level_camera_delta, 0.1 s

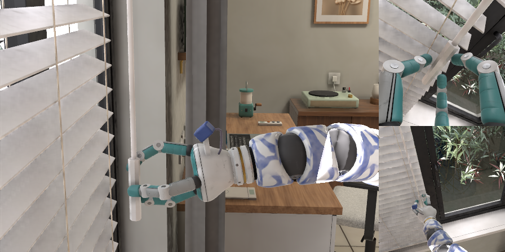R -80 287 764, -98 17 -4, -4 0 100, 37, tips 0 -26 146, 23 13 147, -23 13 146. Camera 1503, 0 25 97, 100 0 0

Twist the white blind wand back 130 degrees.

R500500500500500500491t500505500i496498500m504498500
